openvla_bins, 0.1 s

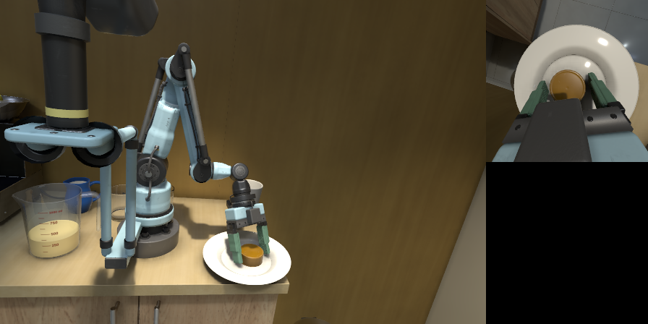R 23 238 700, 16 98 -13, -80 6 -60, 80. Camera 434, 13 -96 -27

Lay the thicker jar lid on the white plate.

128 121 127 131 128 131 218
